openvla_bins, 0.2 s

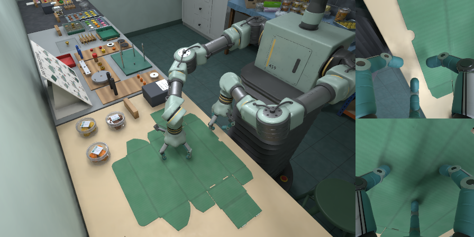R -8 147 957, 3 69 72, 85 -39 35, 100, tips 0 -58 146, 51 29 146, -50 29 146. L 187 41 1029, -14 79 60, -71 34 -62, 46, tips 0 31 133, 27 -15 133, -27 -16 133. Base. Camera 805, -2 -70 -72

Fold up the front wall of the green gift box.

131 128 131 128 128 128 181 128 128 128 128 128 128 128 128 128 126 139 137 125 130 127 83 128 128 128 128 128 128 128 128 128 128 128 128
